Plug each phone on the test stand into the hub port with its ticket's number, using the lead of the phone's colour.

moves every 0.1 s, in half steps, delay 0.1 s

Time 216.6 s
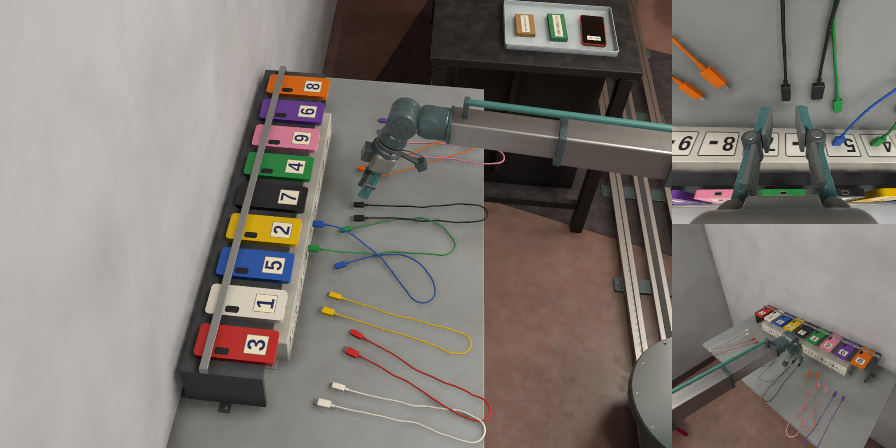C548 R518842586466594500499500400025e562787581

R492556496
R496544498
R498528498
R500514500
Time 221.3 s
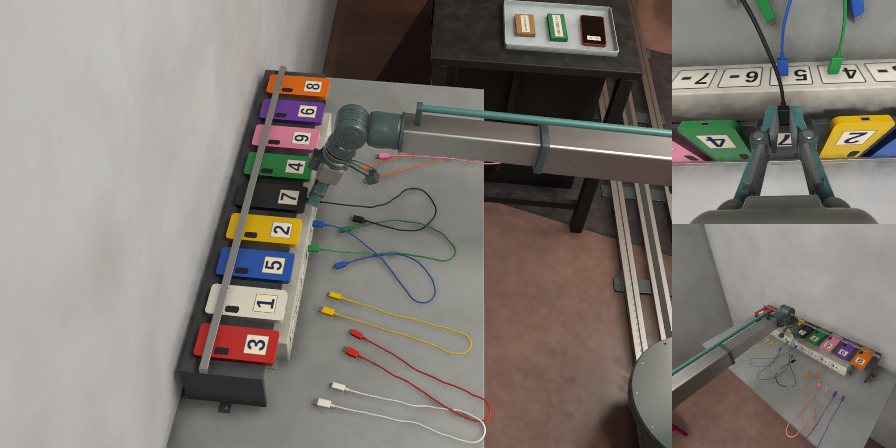C548 R490826563466594504490500401012e534773559

hold
hold
hold
hold
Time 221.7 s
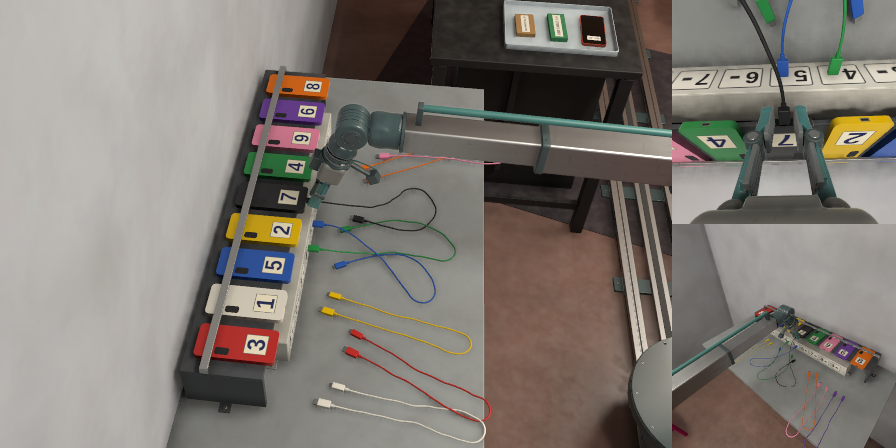C548 R490826563466594504490500401025e535773559

hold
R506492500
R518478501
R539468512500504500500
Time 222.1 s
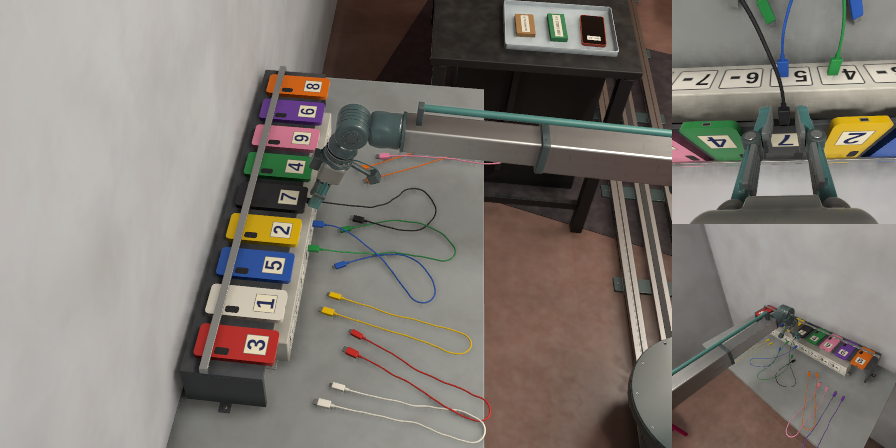C548 R491825563466594504490500401025e535773559

R563470529500510500500
R580480546500516500500
R591492558500520500500
R587502560500520500500
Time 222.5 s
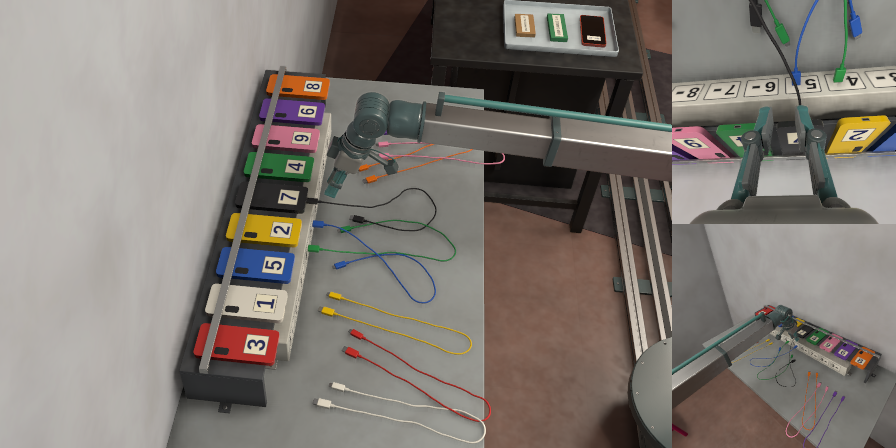C548 R502820569466594506483500401025e544769562

R579514556500520498500
R564530547500518498500
R552548538500518498500
R541564530500516500500
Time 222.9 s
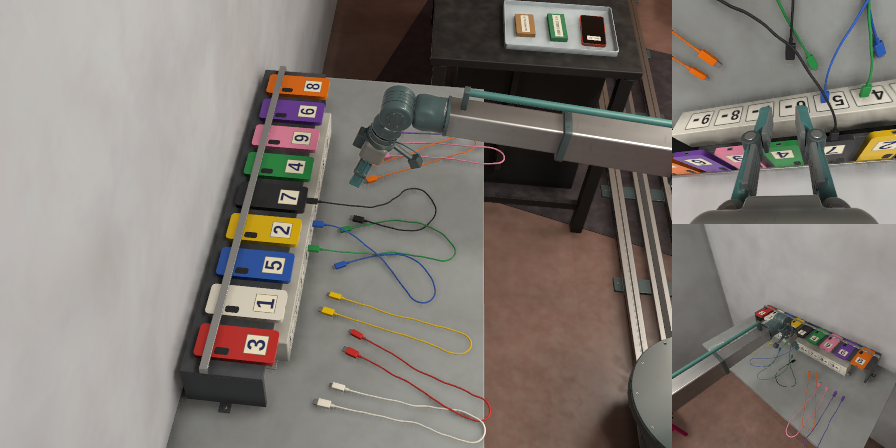C548 R515823578467594509472500404025e557770568

R529578521500516500500
R519582515500512500500
R510574508500508500500
R504552504
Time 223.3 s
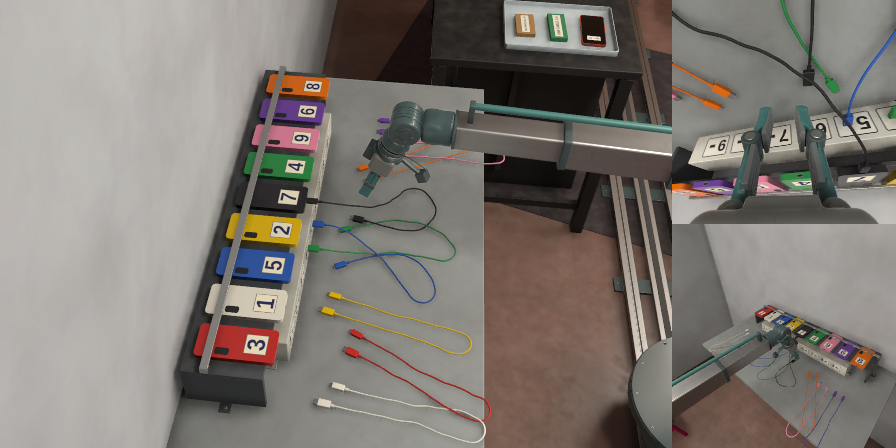C548 R520837582468594512464500407025e563781570

R502528500
hold
hold
hold
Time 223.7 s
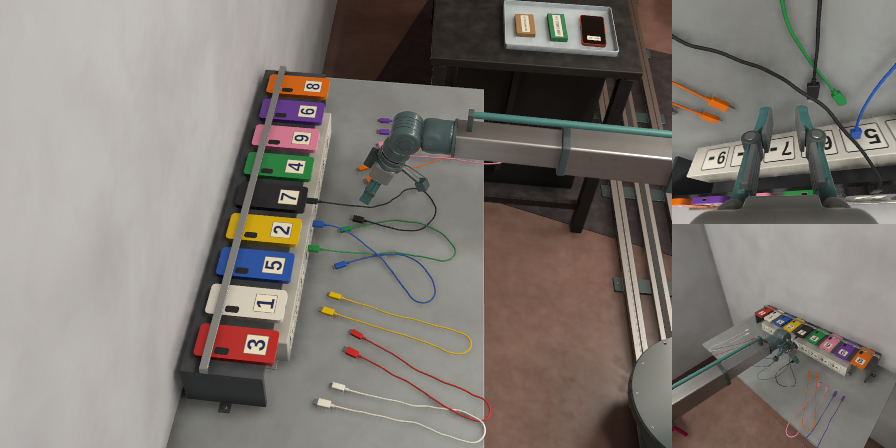C548 R520842582468594513463500407025e563788571

R480518495500498498497
R459534488500494494500
R449542478498492494500
R457534470498490494500
R472524467498492496500
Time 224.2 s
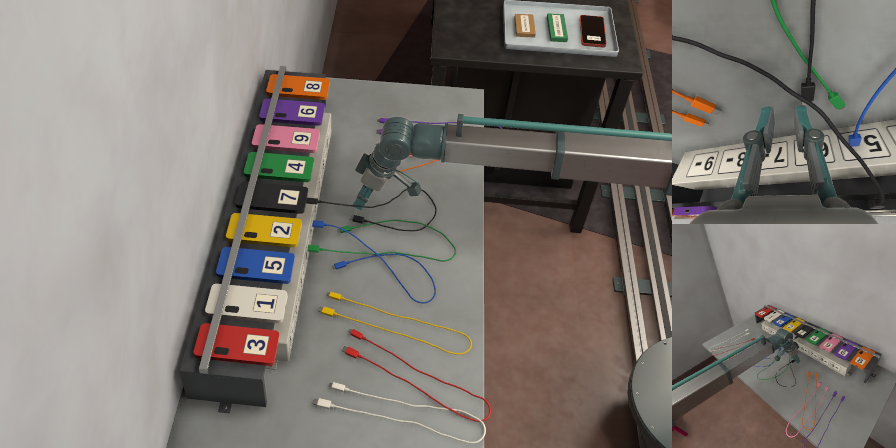C548 R515847580470595511465500406022e557791570

R485520471498494496500
R499520480
R511518487
R524512489
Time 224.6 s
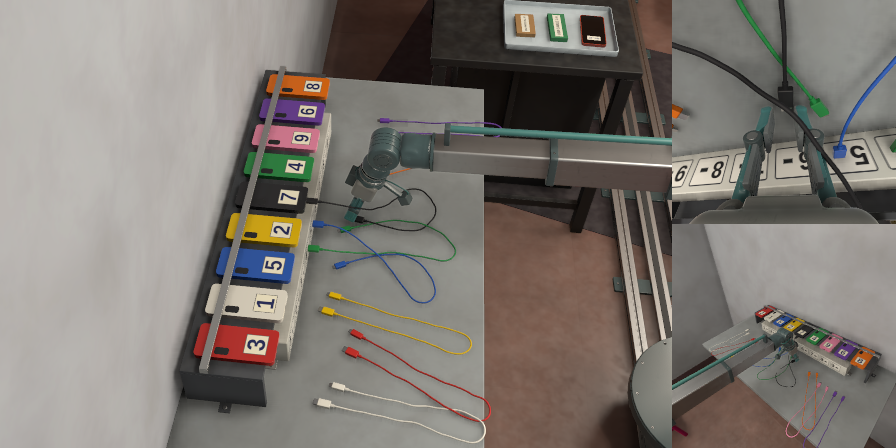C548 R511851575472596509469500405022e552794567

R528506489
R522502493
hold
hold
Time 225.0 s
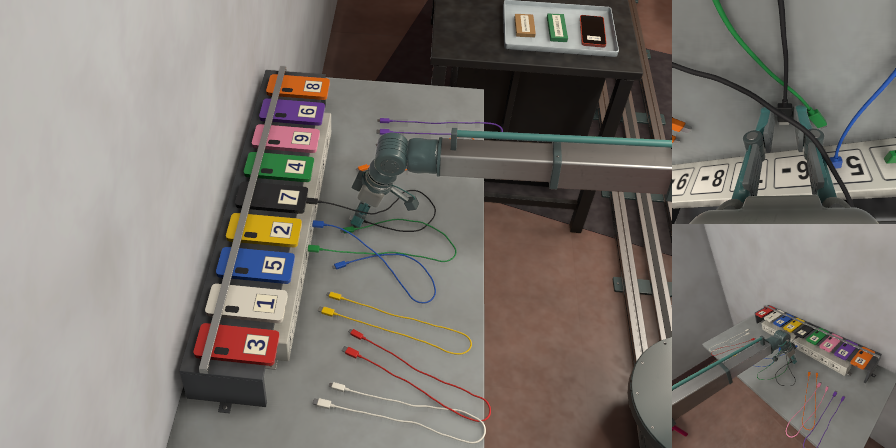C548 R516852573472596509469500405022e556796565

R500500500500500500478
hold
hold
hold
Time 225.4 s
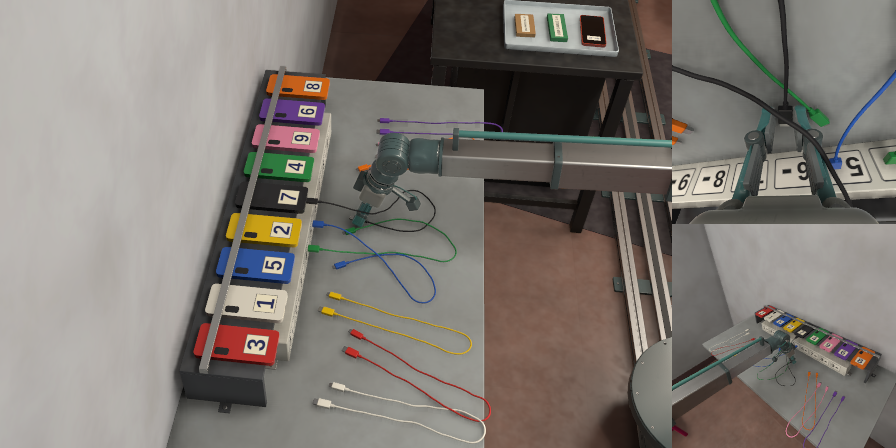C548 R516852573472596509469500405016e557796565

hold
hold
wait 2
R501492522500498500500
R504482540
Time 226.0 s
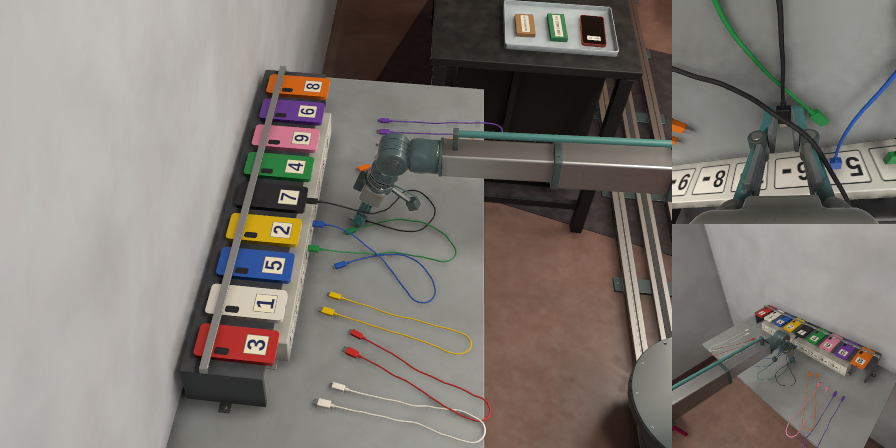C548 R516852573472596509469500405015e557796565

R504468544500496500500
R500456536500492502500
R489450529502488502500
R478448535502486504500
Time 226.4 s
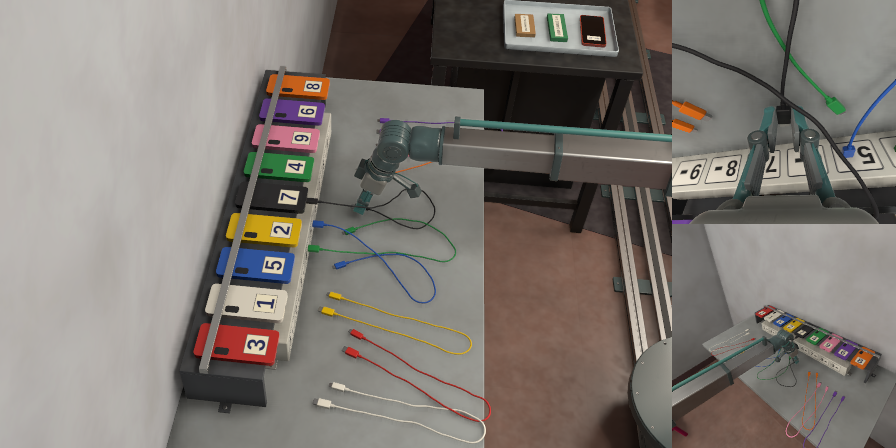C548 R516847580471595508471500404015e557792571

R458458552502484504500
R445474569500480504500
R437496575500480504500
R439512573500482504500
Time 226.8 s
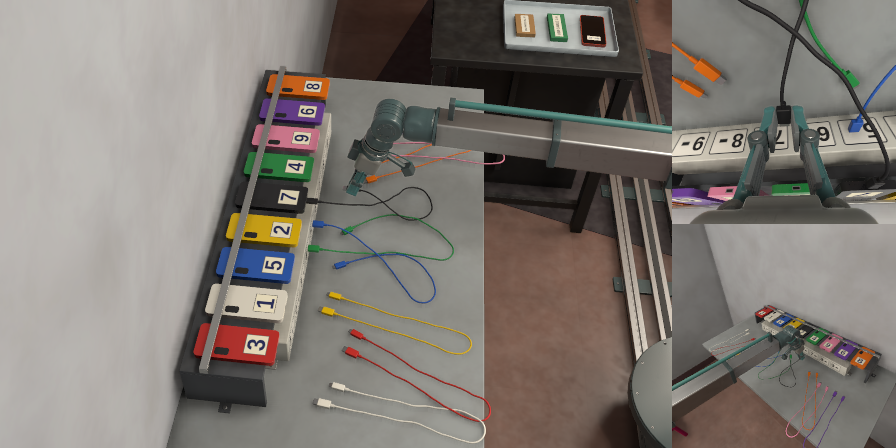C548 R510840588469595506481500402015e553785579

R455526556
R472532535500494502500
R489526517
R496514506
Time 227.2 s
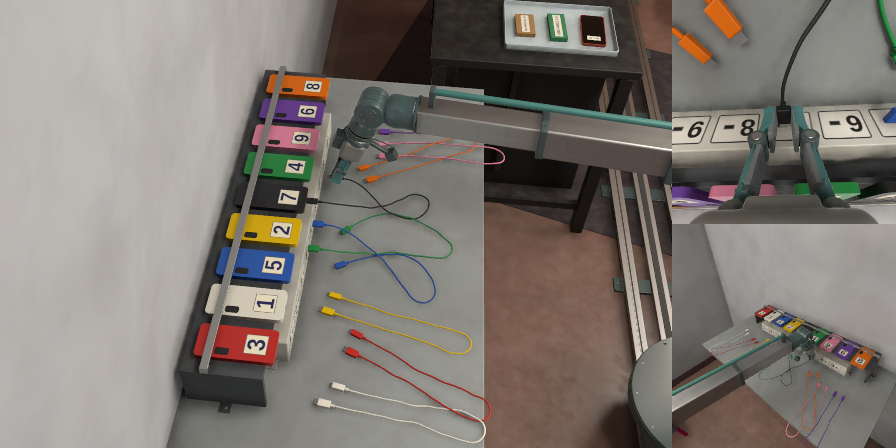C548 R502843599467594503489500401015e545789590

hold
hold
R494500500
R488500501
R484500501
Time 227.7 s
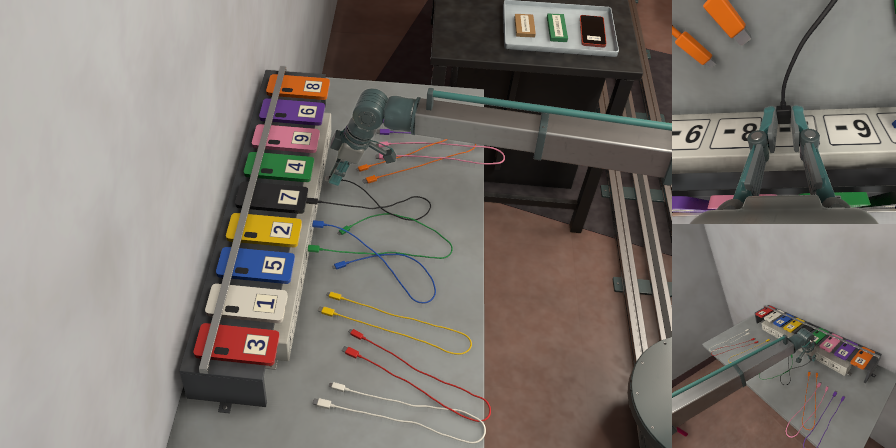C548 R501845599466594503489500401015e544790591

R484500503
R482498503
R478498503
R474500503
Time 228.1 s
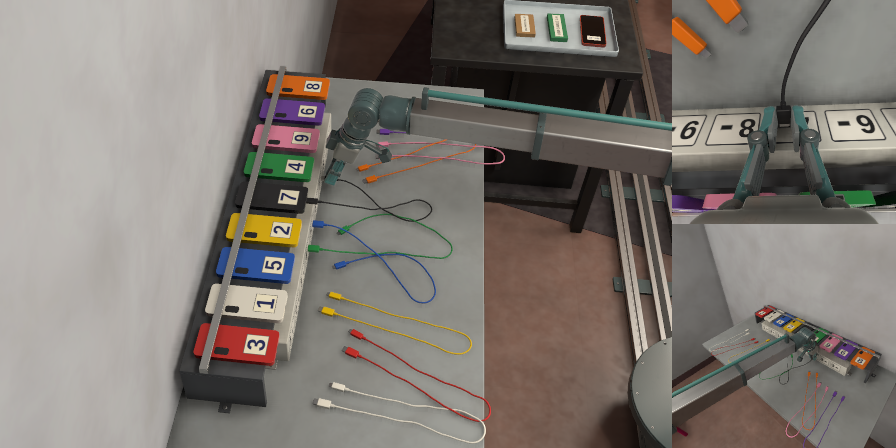C548 R498845600467594503489500401015e541790592

R470500503
R474500503
hold
R492500500
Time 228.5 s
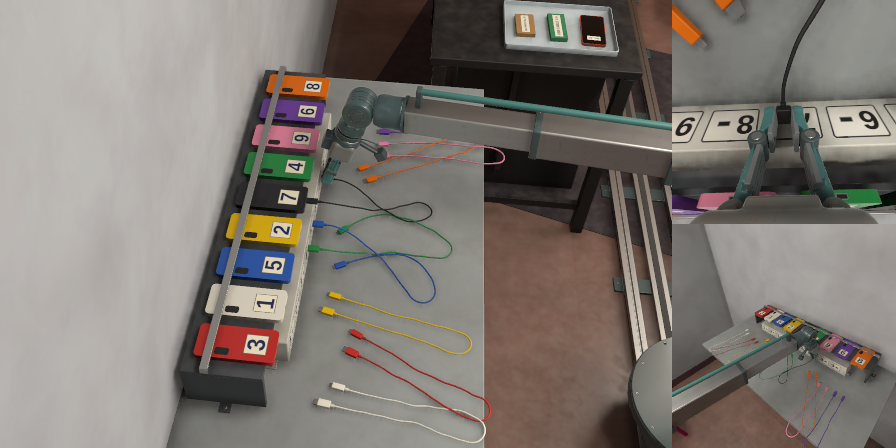C548 R496845600469595503489500401015e538790592

R502500500
R504500500
hold
hold
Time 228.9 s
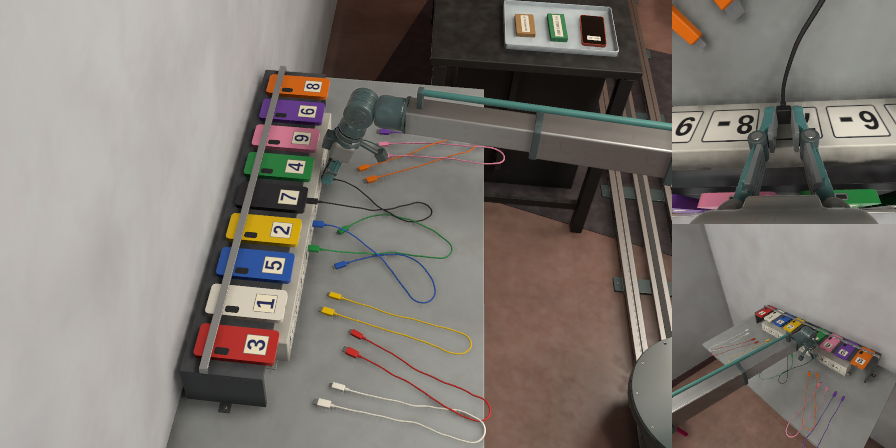C548 R496845600467594503489500401015e540790592

R504500500500500500510
hold
hold
hold
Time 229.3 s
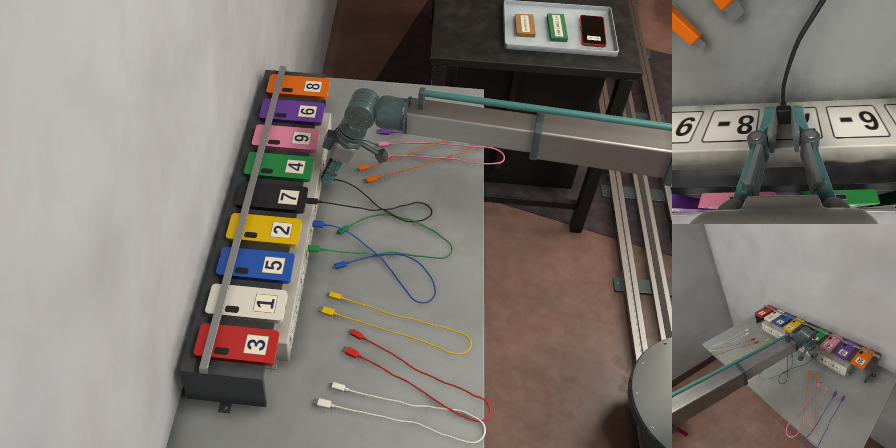C548 R497845600466594504489500401019e540790592

hold
hold
R506490500
R516472501
R535462510500498500500
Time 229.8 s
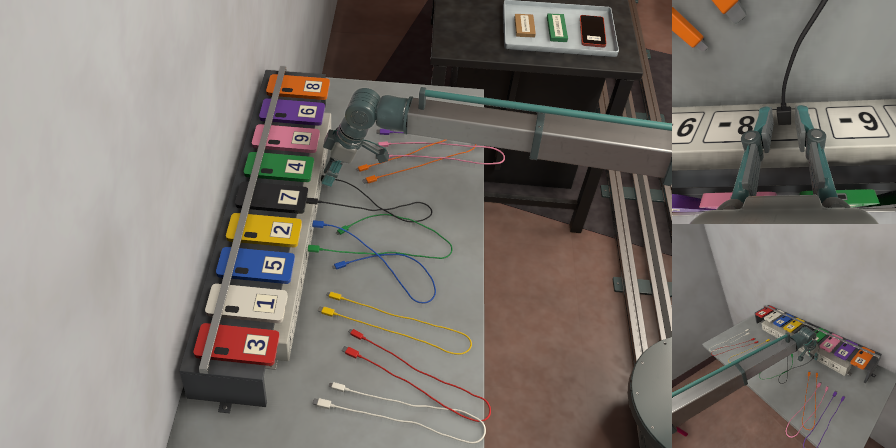C548 R497845600466594504489500401025e540790592

R553462530500494500500
R570472551500492500500
R581480566500490500500
R590490576500488500500
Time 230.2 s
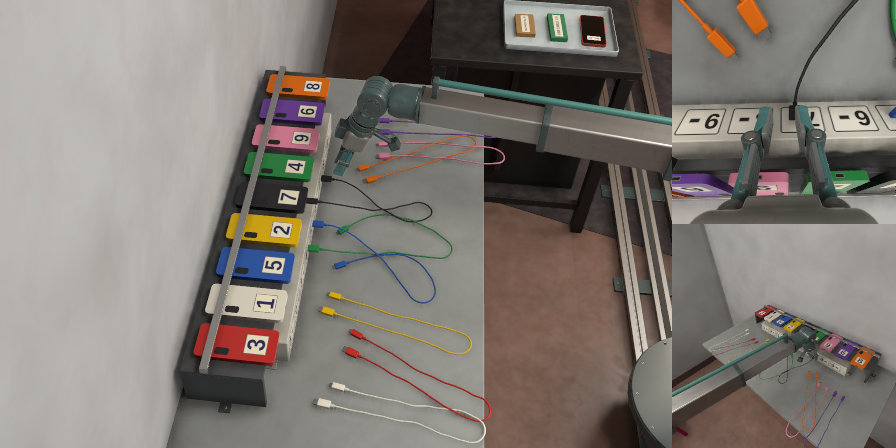C548 R505839604466594503492500400025e548785596

R592496578500488500500
R590500580500488500500
R586500578500490500500
R575500569500492500500
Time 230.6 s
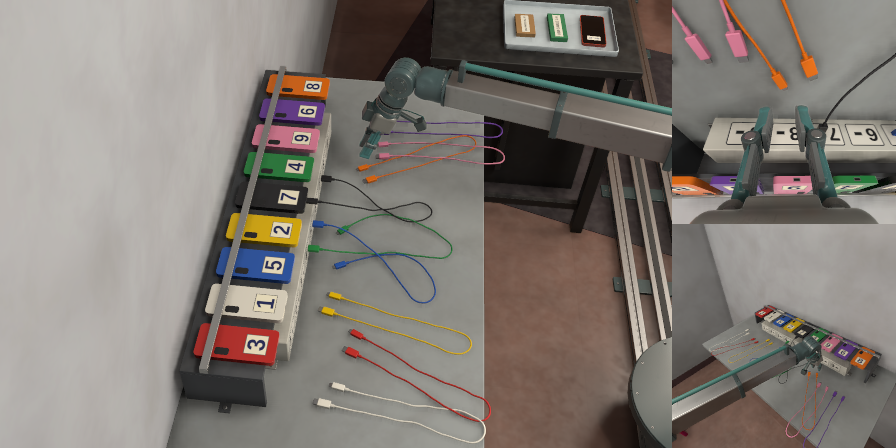C548 R521837618466594500499500400025e564783609

R561500555
R542500536500498500500
R521500517
hold
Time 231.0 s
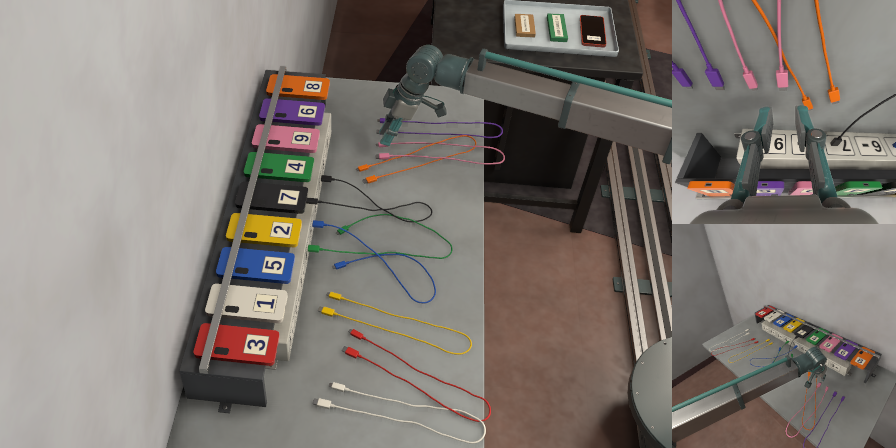C548 R532837628466594499503500400025e575783618

hold
hold
R484518501500498498496
R470538499
R458556498502498496500
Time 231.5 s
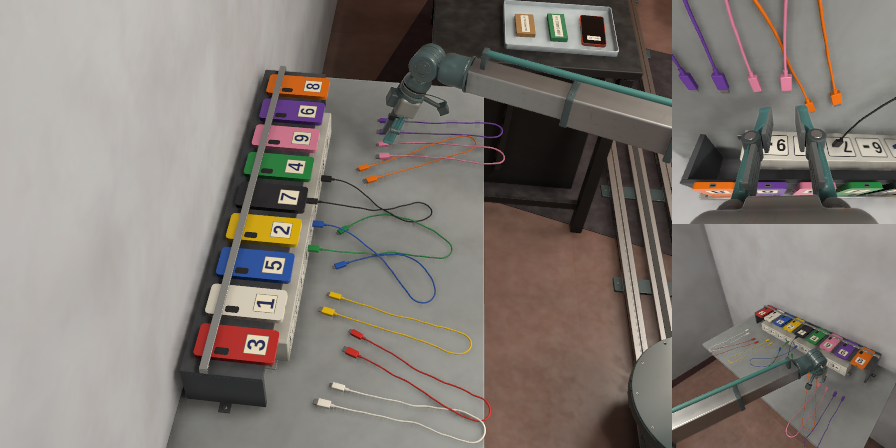C548 R533838629466594499503500400025e575784619

R456560496502498494500
R468554497
R480544497500500496500
R500530498500500498500
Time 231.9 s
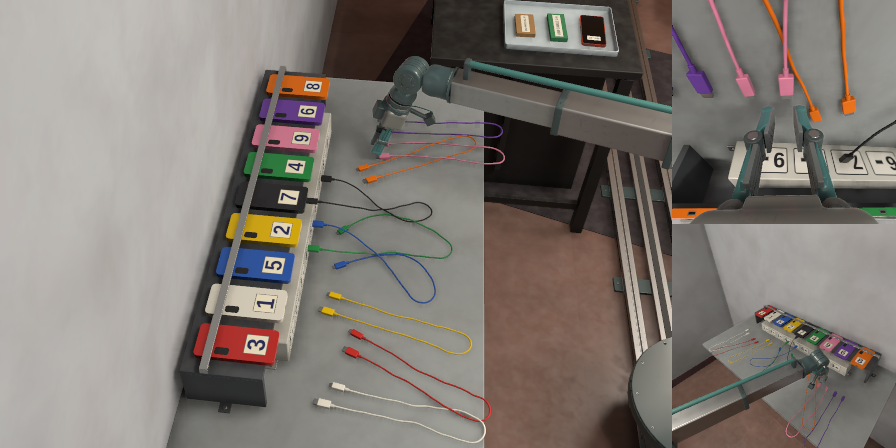C548 R526848629469595499504500400021e566792619

R514520497
R526512497
R530506497
R532500499
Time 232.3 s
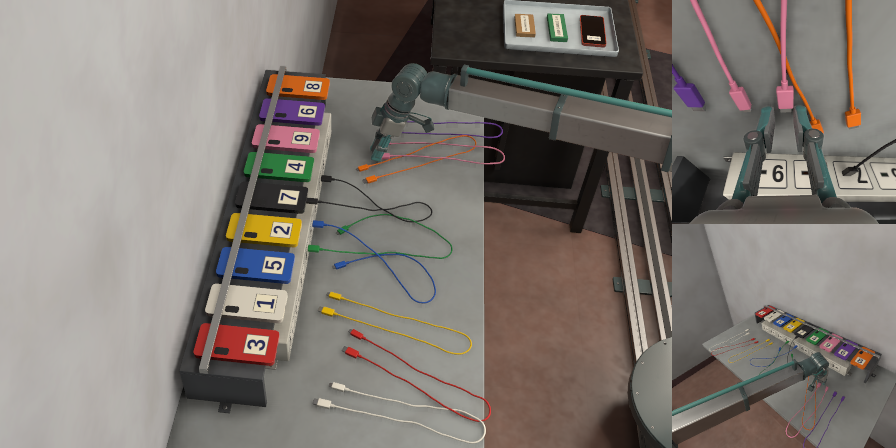C548 R527852628470595499504500400021e567796619

R532498501
R522500501
hold
R502500500
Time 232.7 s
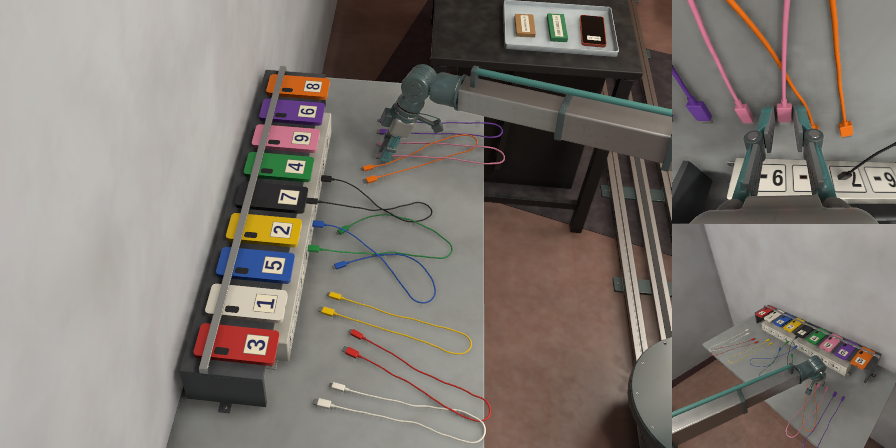C548 R532852628470595499504500400021e572796618

R500500500500500498479
hold
R500500500
hold
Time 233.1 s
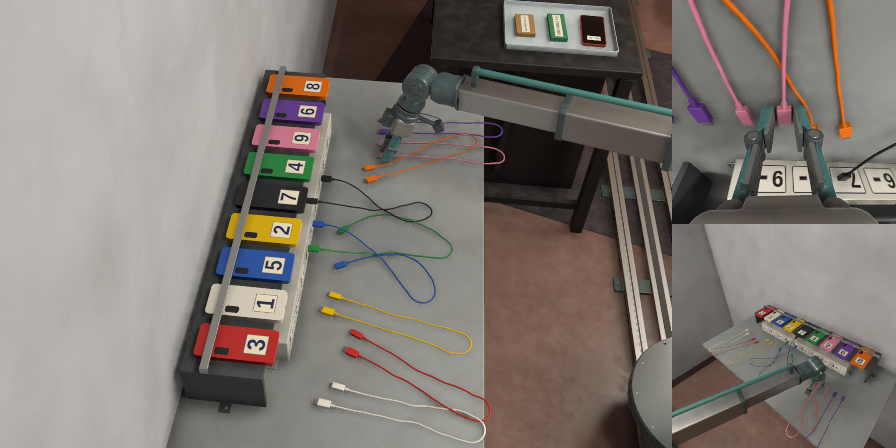C548 R533852628470595499504500400020e572796618

hold
hold
hold
hold
R488482505
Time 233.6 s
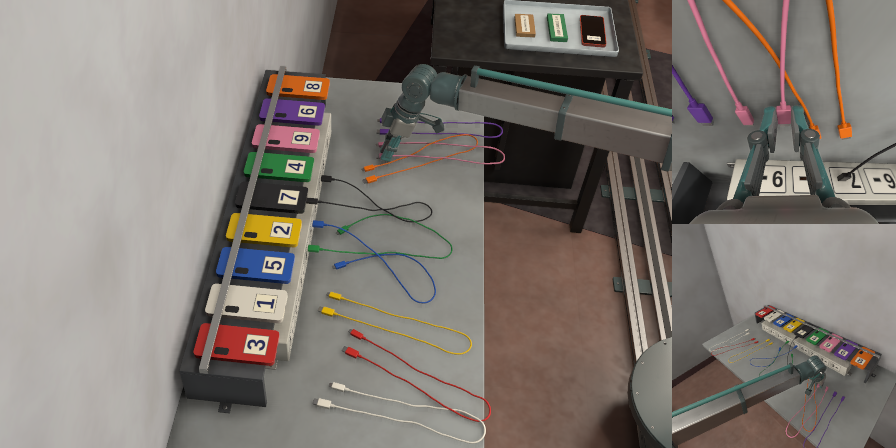C548 R533852628470596499504500400015e572796618

R472464509500502502500
R443458517500508502500
R417466524500516502500
R395480531500520502500
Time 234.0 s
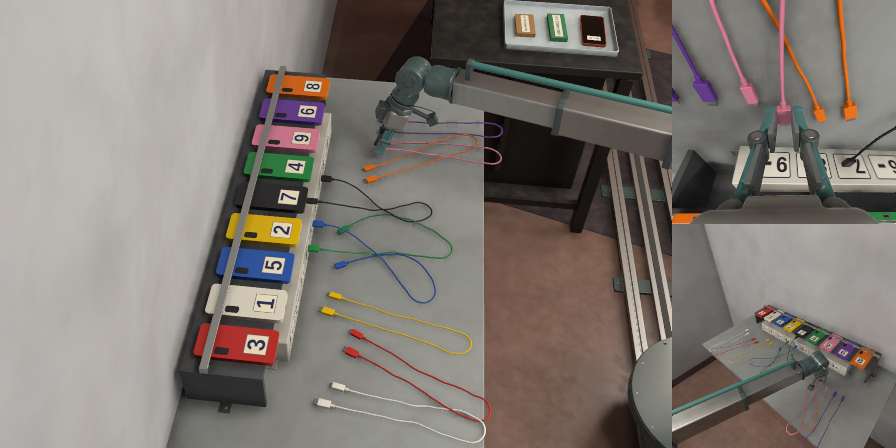C548 R527847630470595500502500400015e568792619

R391490533500522502500
R405496528500516502500
R429498521
R458500512
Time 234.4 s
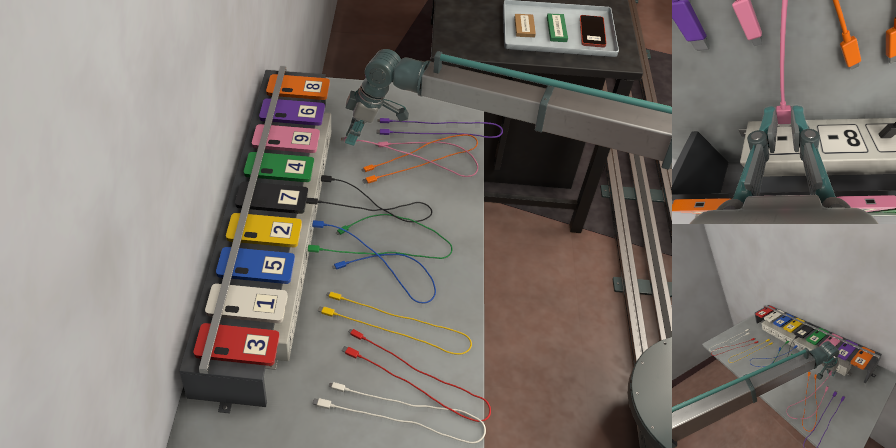C548 R509845635469595503490500400015e551790623

hold
hold
R500500500
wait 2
R494500502
R488500503
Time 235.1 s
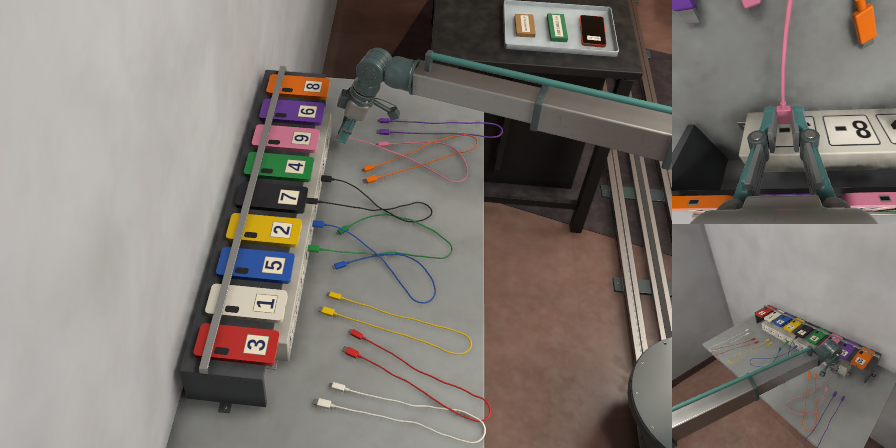C548 R505845636469595503490500401015e546790624

R484500503
R484500501
R482500501
R478500503
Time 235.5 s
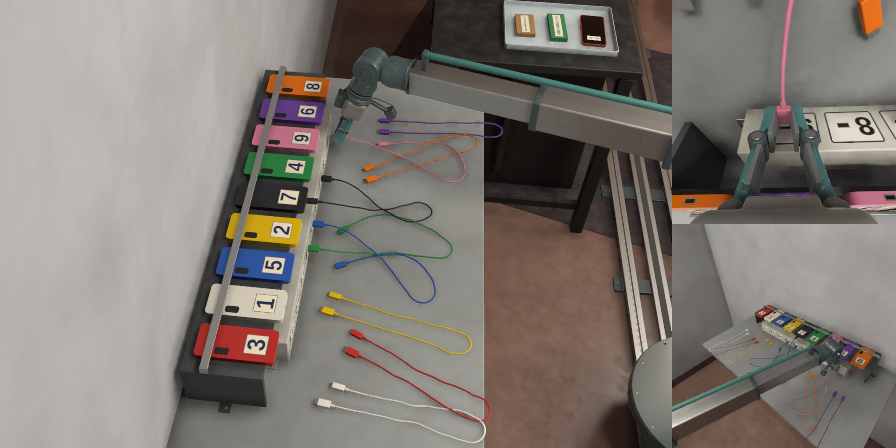C548 R503845637469595503490500401015e544790625

R474500503
R470500503
hold
hold
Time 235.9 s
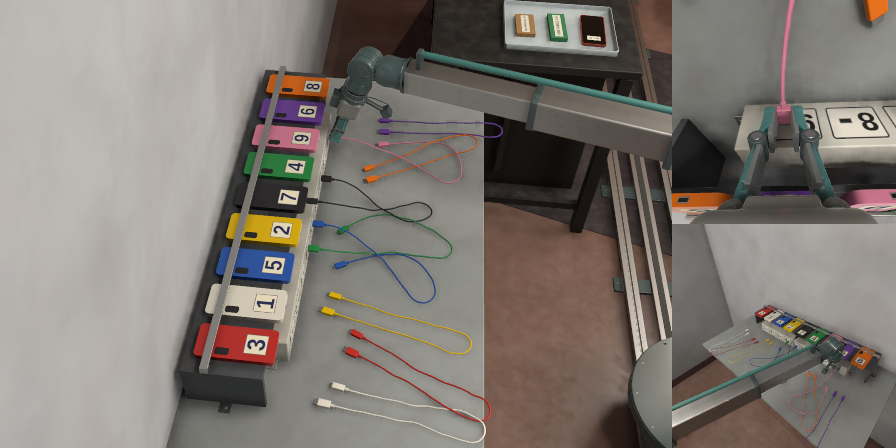C548 R500845637470595503490500401015e540790625

R492500502
R502500500
R504500500
R504500500
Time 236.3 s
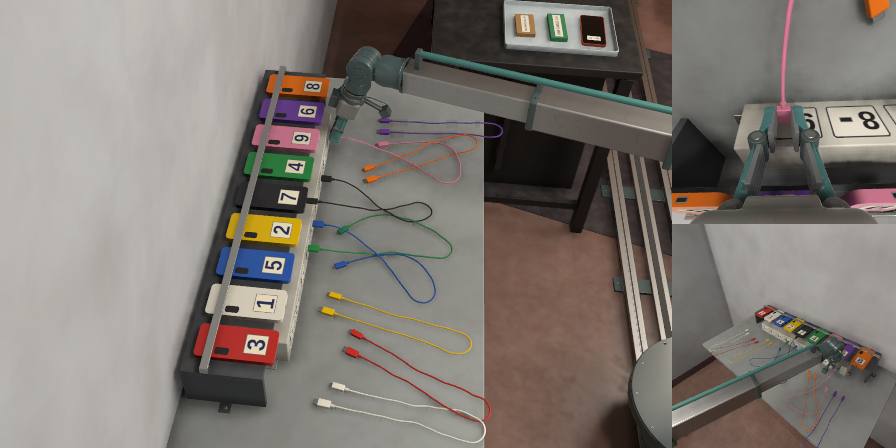C548 R500845637470595503490500401015e540790625

hold
hold
R504500500500500500510
hold
hold
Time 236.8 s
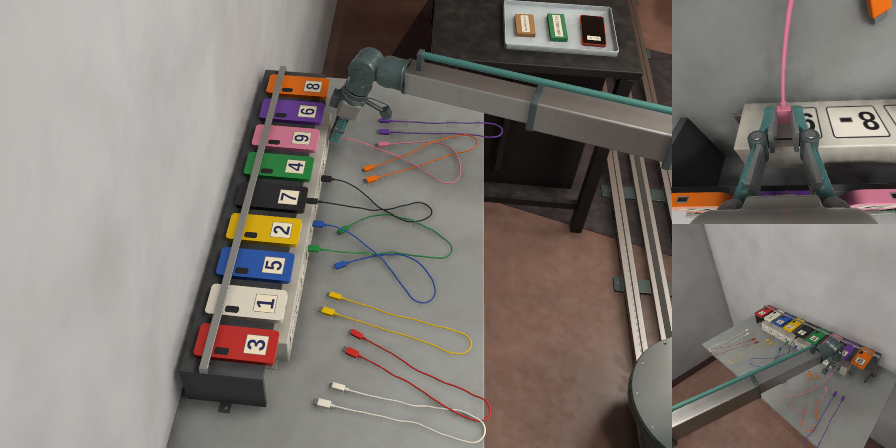C548 R500845637468595503490500401015e541790625

hold
hold
hold
R506490500
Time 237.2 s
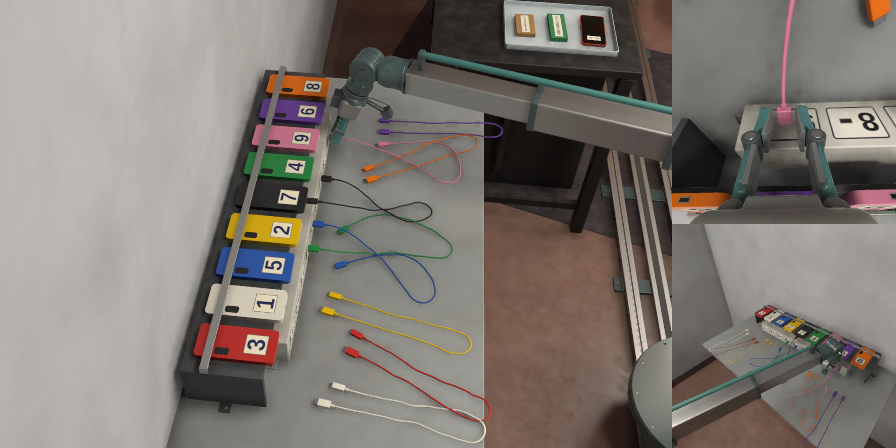C548 R501845637468595503490500401025e542790625

R518476499
R540468508
R567472521500496500500
R588482536500494502500
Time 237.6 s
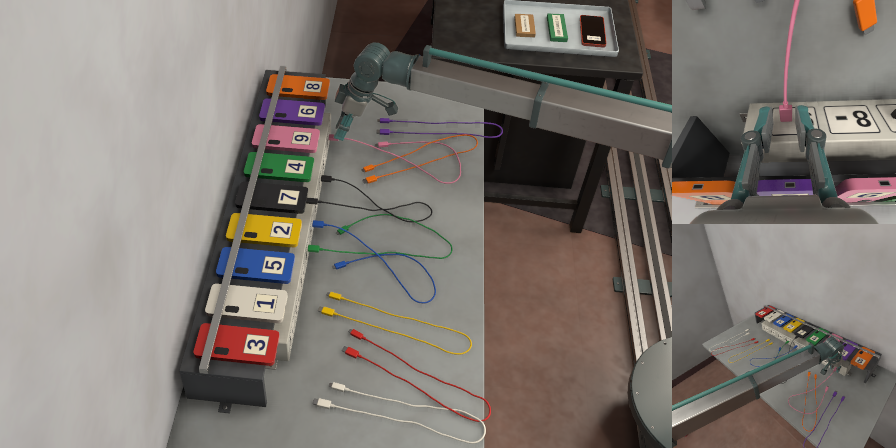C548 R505841637468595503490500401025e545787625

R600490546500490504500
R604496549500490504500
R602502549500490502500
R590508544500494502500
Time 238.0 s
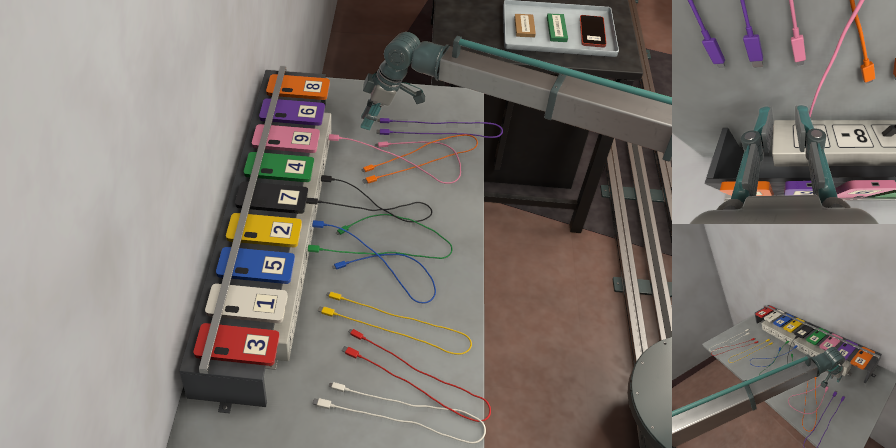C548 R522839645466594502495500400025e561785632

R570514533
R545514522500498500500
R521510511
hold
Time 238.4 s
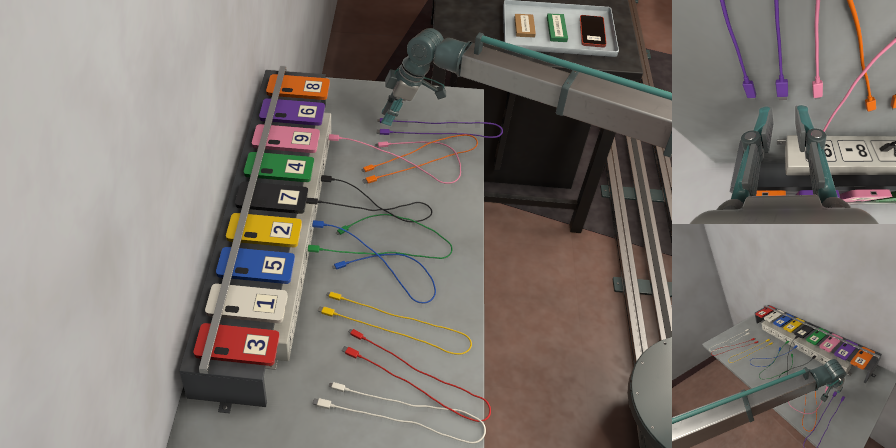C548 R534841651466594501498500400025e575787638

hold
hold
R498524500
R496544498
R496556498
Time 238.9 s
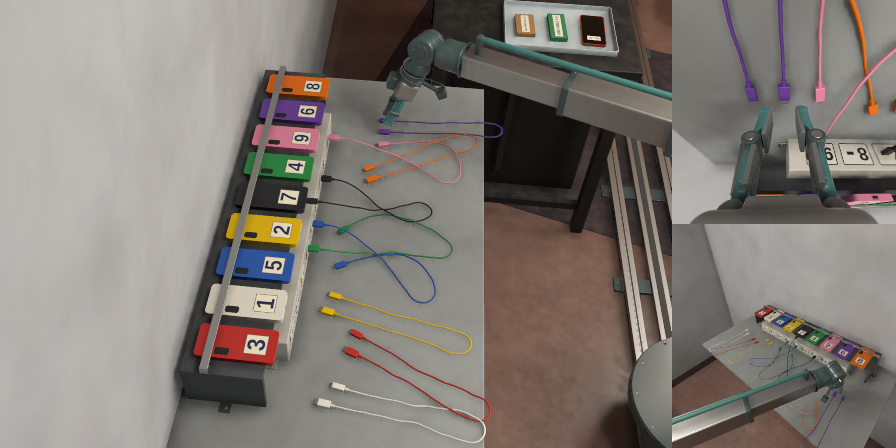C548 R534844651466594501498500400025e575788638

R496550500
R498534500
R500520500
R500508500
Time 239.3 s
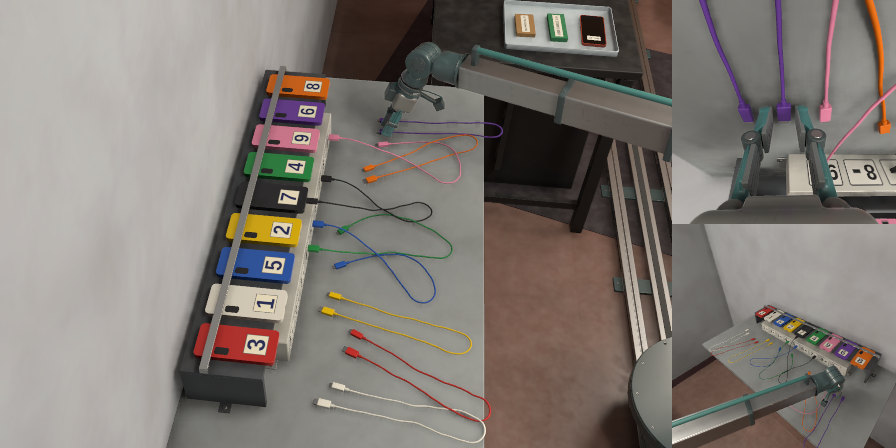C548 R534852651466594501498500400025e575796638

R500502500
R500500500500500500475
hold
hold
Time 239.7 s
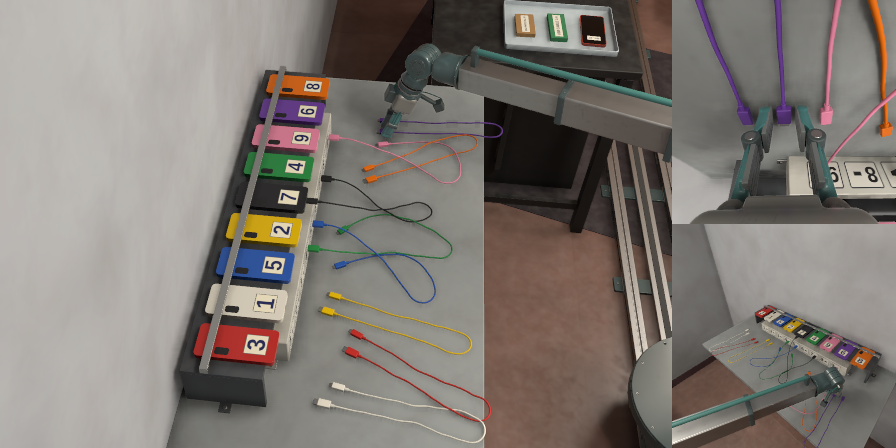C548 R534852651466594501498500400025e575797638

hold
hold
hold
hold
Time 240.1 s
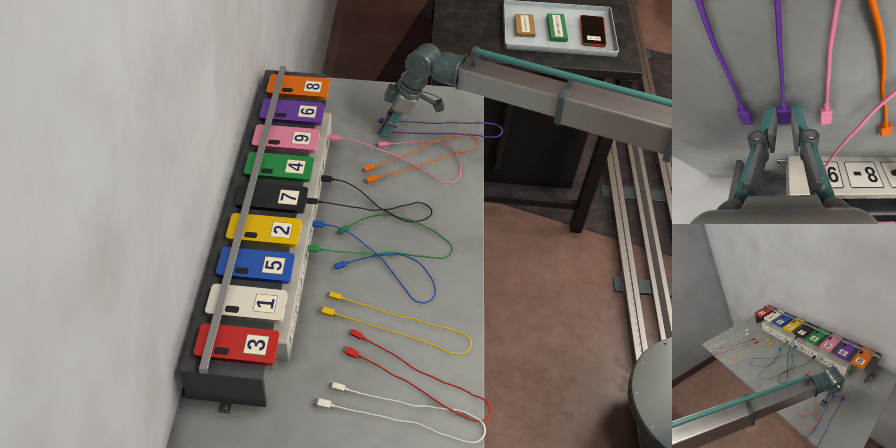C548 R534852651466594501498500400015e575797638

hold
R498476494
R493452486
R485436469
R476442449500502500500
R463456426
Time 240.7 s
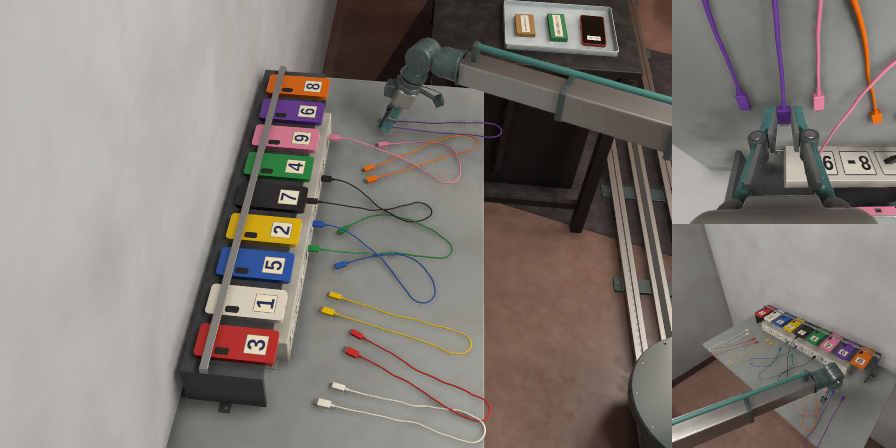C548 R533846649466594501498500400015e574791636

R456470410500504500500
R449484396500504500500
R445492388500504500500
R443498382500504500500
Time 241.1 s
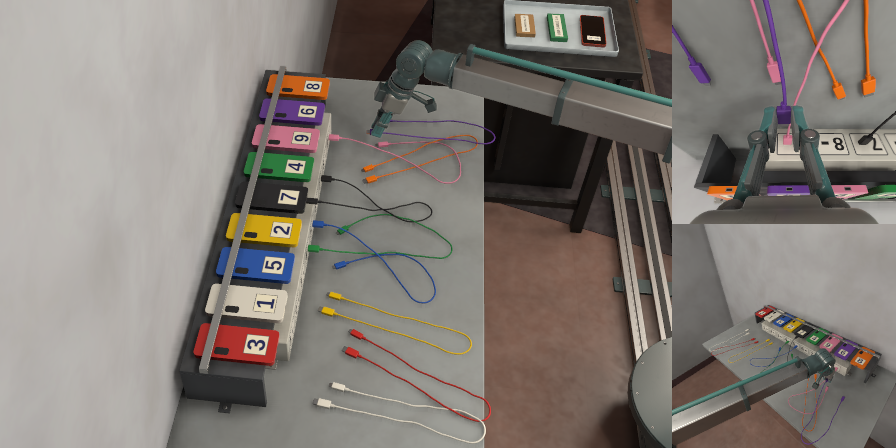C548 R526839634466594502496500400015e567785623

R443500382498504500500
R443500382498504500500
R443500384500506500500
R443500382
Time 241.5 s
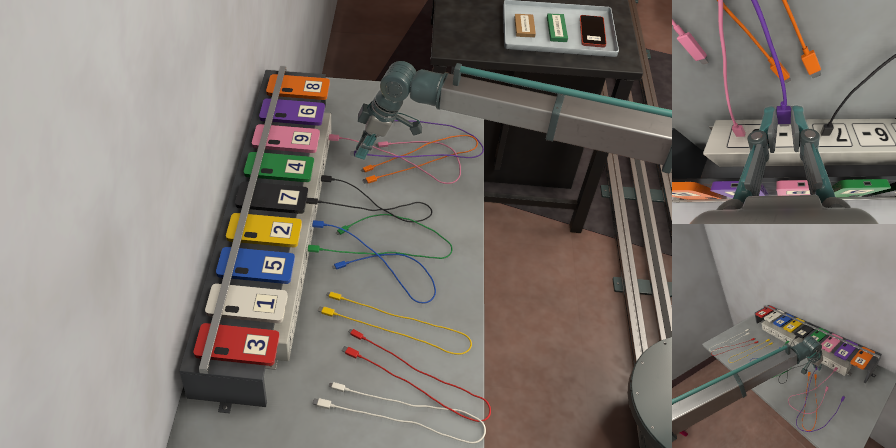C548 R515839614466594502493500400015e558785604

R443502382500504500500
R445508386
R449516394498504500500
R460526418
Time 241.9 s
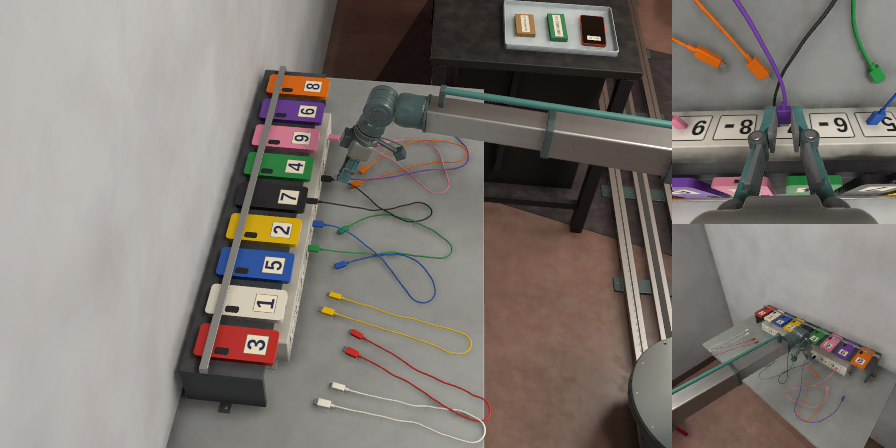C548 R505840593467594503491500400015e549786585

R473532443
R487526471
hold
hold
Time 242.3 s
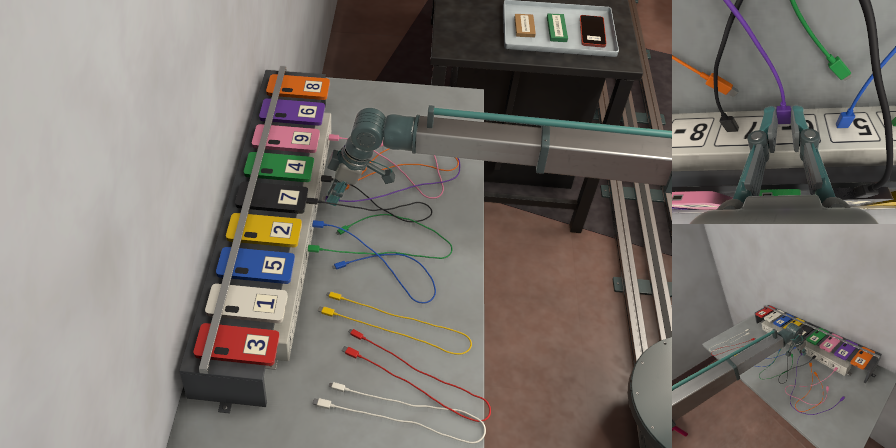C548 R500844581467594503489500401015e543790575

hold
R494500500
R488500501
R484500501
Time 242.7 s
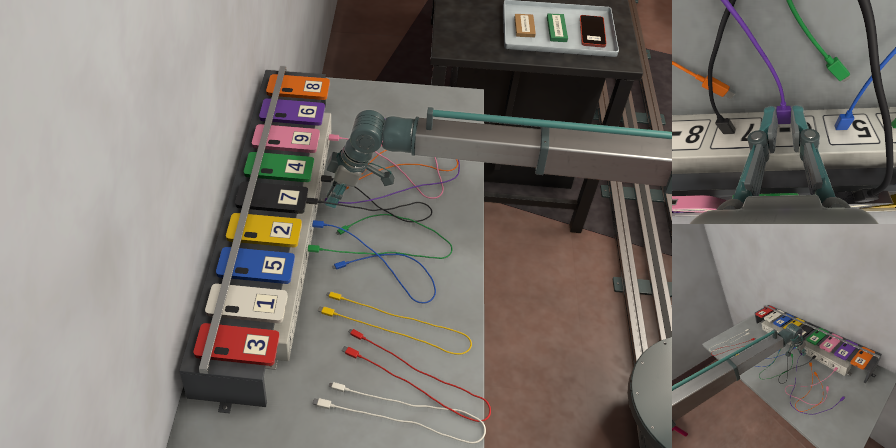C548 R499845581467594503489500401015e543790575

R484500503
R480500503
R476500503
R474500503
